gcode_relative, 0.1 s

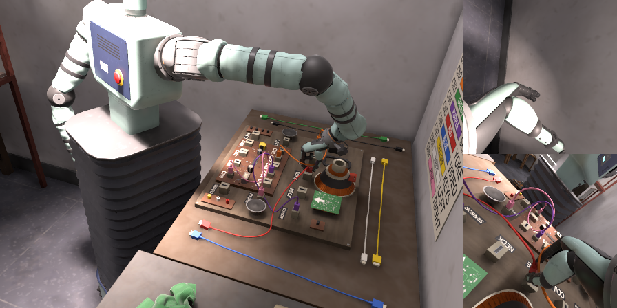R 351 -431 881, -1 -2 -100, -46 89 -2, 10, tips 12 21 105, 14 50 106, 6 38 53. L 52 303 710, 94 1 35, -27 -61 74, 81, tips 13 10 103, 18 -89 104, 3 -90 105. Base. Camera -516 -1016 1613, 55 61 -56, 76 -65 4

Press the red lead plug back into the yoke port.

T1 G91 G1 X-0.2 Y-0.7 Z-0.3 A-0.8 B1.9 C0.5 S0.0
